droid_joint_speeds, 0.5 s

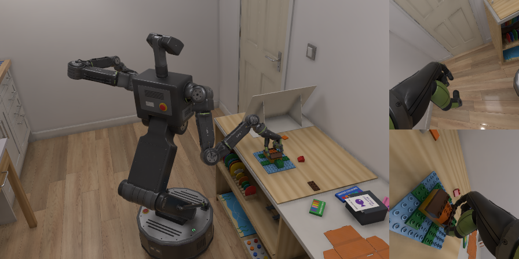R joints -26 15 53 129 -2 -87 -5, 142 -597 66, -41 -37 -83, 70 -72 -2, 39, tips 16 10 124, 15 83 126, 6 45 62, -10 43 56, -22 42 51. L joints 62 125 -67 129 116 -45 -24, 278 423 231, 1 0 -100, -92 39 -1, 18, tips 17 -24 106, 17 -70 108, 7 -44 74, -10 -40 66, -21 -39 59. Torso joints 390. Base. Camera -1303 -935 1118, 74 42 -52, 47 -88 -5

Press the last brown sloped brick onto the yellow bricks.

[0.01, -0.01, -0.01, -0.02, -0.02, 0.02, 0.01, 0.75, 0.000, 0.000, 0.000, 0.000, 0.000, 0.000, 0.000, 0.000, 0.000, 0.000, 0.000, 0.000, 0.000, 0.000, 0.000, 0.00, 0.00, 0.00, 0.00, 0.00, 0.00, 0.00, 0.81, 0.000, 0.000, 0.000, 0.000, 0.000, 0.000, 0.000, 0.000, 0.000, 0.000, 0.000, 0.000, 0.000, 0.000, 0.000, 0.000, 0.000, 0.000, 0.000]
